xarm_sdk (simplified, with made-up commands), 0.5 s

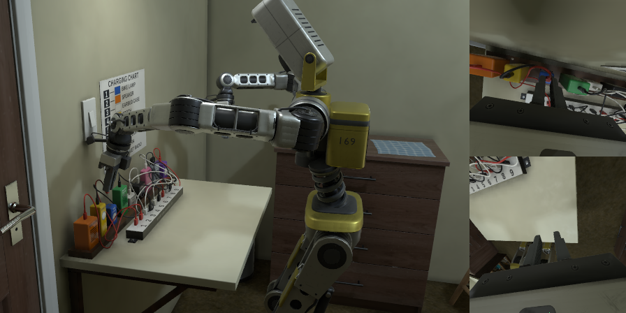R 376 -313 211, -10 34 -93, 0 -94 -35, 25. L 633 156 143, 28 1 -96, 0 -100 -1, 11. Base. Camera -22 1434 672, 19 -94 -29, -98 -21 3
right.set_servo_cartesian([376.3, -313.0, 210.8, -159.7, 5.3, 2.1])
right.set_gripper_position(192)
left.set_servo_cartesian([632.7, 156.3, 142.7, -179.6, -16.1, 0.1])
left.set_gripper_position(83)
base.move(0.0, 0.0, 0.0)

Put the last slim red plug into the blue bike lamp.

left.set_servo_cartesian([629.1, 157.6, 132.9, -179.6, -24.3, 0.2])
left.set_gripper_position(0)
